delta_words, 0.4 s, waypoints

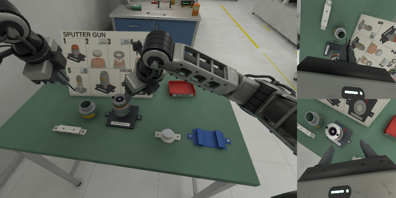R -34 328 336, -25 91 33, 78 -1 62, 80. L -270 279 343, -4 94 34, -7 -35 94, 3. Base. Head -12 47. Camera 499, 0 73 68, 100 0 0

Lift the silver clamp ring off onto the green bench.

R left 61 down 4 away 4 ccw 2 L left 13 near 1 tipaway 2 close 3 B500500500
